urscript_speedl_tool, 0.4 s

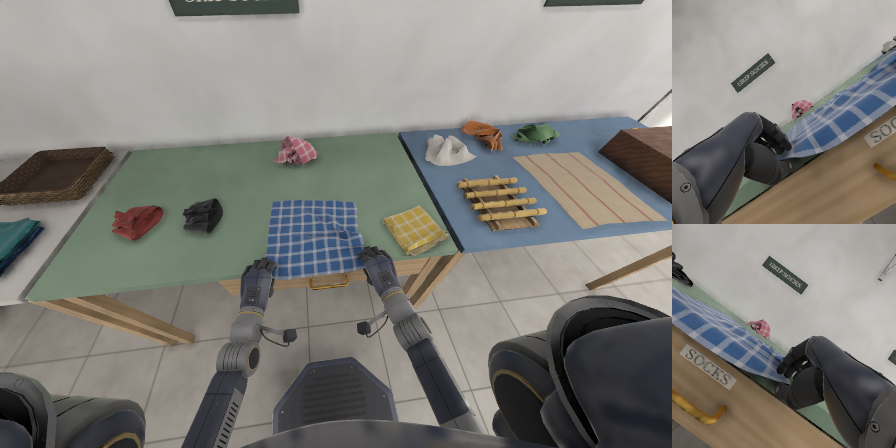R 82 607 329, -25 67 70, -23 -74 63, 11, tips 16 36 122, 21 62 125, 4 63 124, -13 63 121, -28 61 109. L -187 607 296, 1 67 74, -1 74 -67, 10, tips 16 -36 123, 21 -61 125, 4 -62 125, -13 -62 121, -28 -61 109. Base. Camera 1408, 0 79 62, 100 0 0

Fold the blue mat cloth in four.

speedl(in_tool([0.004, 0.014, -0.021, -0.34, 0.00, -0.01]), a=5) # right
rq_move(215) # right
set_thumb([-0.002, -0.021, 0.006]) # right
set_index([0.000, 0.008, 0.003]) # right
set_middle([-0.001, 0.003, 0.003]) # right
set_ring([0.000, 0.004, 0.001]) # right
set_little([0.002, 0.013, 0.000]) # right
speedl(in_tool([-0.003, -0.013, -0.021, 0.34, 0.00, 0.00]), a=5) # left
rq_move(213) # left
set_thumb([-0.003, 0.025, 0.007]) # left
set_index([0.000, -0.015, 0.005]) # left
set_middle([0.000, -0.003, 0.002]) # left
set_ring([0.000, -0.005, 0.000]) # left
set_little([0.000, -0.013, 0.000]) # left
set_base([0.000, 0.000, 0.000])
